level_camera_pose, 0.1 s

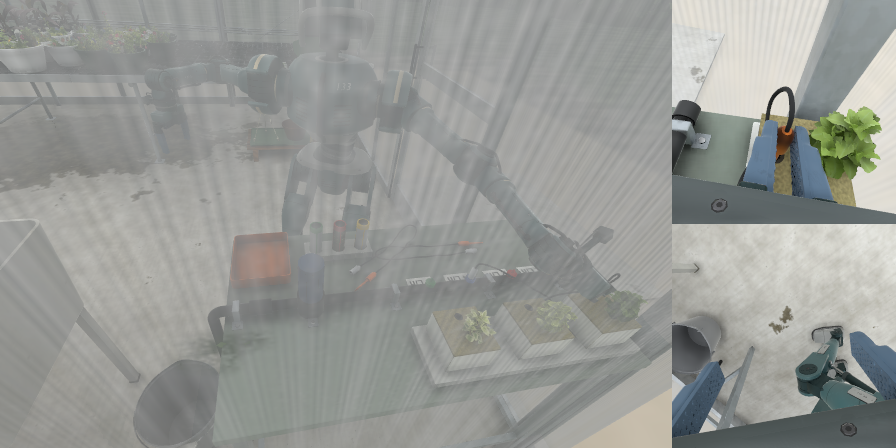R -537 515 1042, 0 100 0, 24 0 97, 110. L 619 510 448, 86 50 9, 10 0 -100, 13. Base. Camera 644, 4 63 77, 100 -6 0
R366629510500600500524500597110 L655628362586550509510500400013 B500500500

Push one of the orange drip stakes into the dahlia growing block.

L654629362585552509509501400000
